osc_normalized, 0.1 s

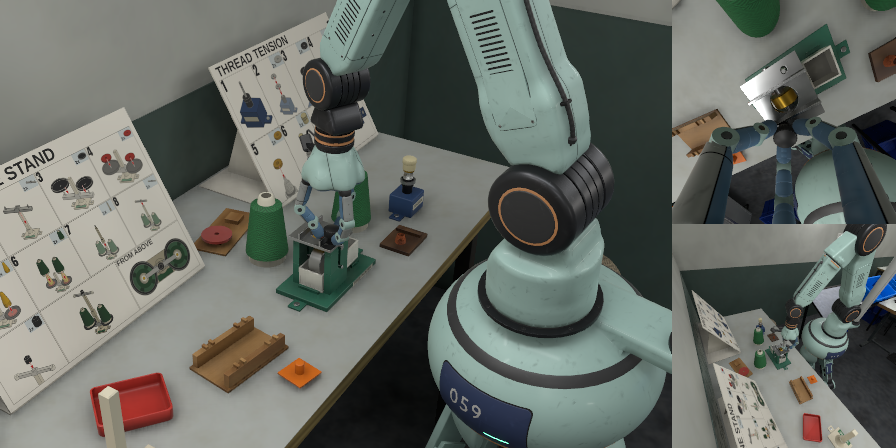R 7 -342 129, 0 0 -100, -67 74 0, 22, tips 0 -18 146, 17 10 147, -16 9 146. Base. Camera 806 410 808, -63 -58 -52, -69 72 3

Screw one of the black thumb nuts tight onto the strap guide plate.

[0.000, 0.000, 0.000, 0.002, -0.001, -0.320, 0.90, 0.000, 0.000, 0.000, 0.000, 0.000, 0.000, 0.000, 0.000, 0.000, 0.000, 0.000, 0.000]
